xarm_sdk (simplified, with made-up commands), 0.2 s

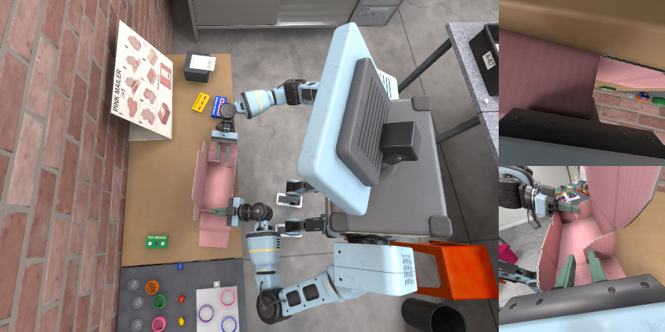R 472 -134 38, 4 93 -36, 100 -4 0, 24. L 479 99 44, 88 0 -47, 0 100 0, 2. Base. Camera 388 207 1092, -3 -29 -96, -100 -7 6
right.set_servo_cartesian([471.6, -133.5, 38.1, -179.9, -69.1, 87.6])
right.set_gripper_position(189)
left.set_servo_cartesian([479.1, 98.9, 43.6, -179.6, 62.1, -179.6])
left.set_gripper_position(18)
base.move(0.0, 0.0, 0.0)

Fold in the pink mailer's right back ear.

right.set_servo_cartesian([473.4, -106.3, 36.5, -180.3, -72.1, 88.0])
left.set_servo_cartesian([479.3, 98.5, 42.7, -179.4, 62.1, -179.3])
left.set_gripper_position(2)
base.move(0.1, 0.1, 0.0)
